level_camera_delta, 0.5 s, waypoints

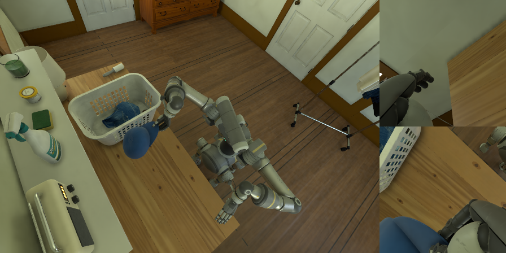R -72 899 506, -77 39 -51, 32 92 22, 0, tips 14 31 104, 17 41 105, 3 38 102, -9 37 100, -23 44 91. L 338 1077 99, -11 99 -13, 62 17 77, 81, tips 13 31 89, 18 -110 89, 3 -111 90, -11 -111 87, -25 -104 72. Camera 1347, 12 86 50, 99 -14 0

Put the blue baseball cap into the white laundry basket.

R430480600500500501500t504540473i498480488m501493496r500499499 L500500500t500500500i500500500m500500501r500500500l500499499
